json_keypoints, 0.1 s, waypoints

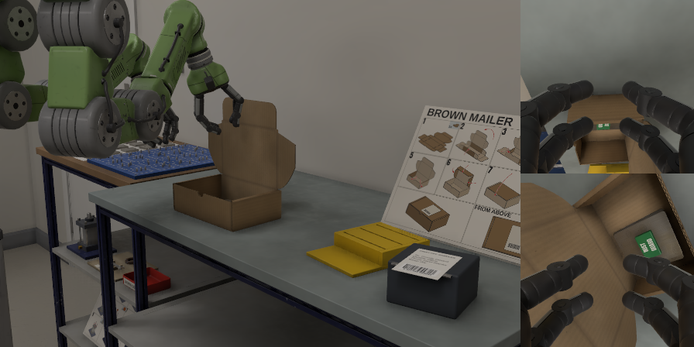R 504 -5 228, 35 -8 -93, -81 47 -35, 28, tips 19 -23 145, 18 21 145, -18 21 145, -18 -21 145. L 502 275 154, 9 -38 -92, 100 3 9, 23, tips 19 20 146, 18 -20 146, -18 -20 146, -18 20 146. Base. Camera -387 -1193 462, 63 74 -23, 76 -64 -1
{"right": {"points": [462.1, 4.7, 339.8, 524.0, -16.6, 236.5, 484.9, 6.1, 219.6], "thumb": [18.9, -23.2, 145.3], "index": [18.4, 21.2, 144.9], "middle": [-18.4, 21.0, 144.9], "ring": [-18.4, -21.1, 144.9]}, "left": {"points": [491.3, 320.0, 264.5, 523.9, 275.4, 155.8, 480.8, 274.4, 152.0], "thumb": [18.7, 19.7, 146.5], "index": [18.4, -19.6, 146.3], "middle": [-18.4, -20.1, 146.3], "ring": [-18.4, 19.5, 146.4]}, "base": [0.0, 0.0, 0.000]}

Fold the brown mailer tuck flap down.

{"right": {"points": [462.0, -2.4, 360.3, 530.5, -18.4, 260.2, 489.8, -2.6, 241.2], "thumb": [18.9, -25.3, 146.9], "index": [18.4, 24.6, 146.4], "middle": [-18.4, 24.5, 146.4], "ring": [-18.4, -24.6, 146.4]}, "left": {"points": [491.0, 318.6, 264.8, 524.2, 274.6, 156.0, 481.1, 273.3, 152.0], "thumb": [18.6, 20.0, 146.2], "index": [18.4, -19.7, 146.2], "middle": [-18.4, -20.4, 146.4], "ring": [-18.4, 19.9, 146.5]}, "base": [0.7, 0.2, 0.001]}
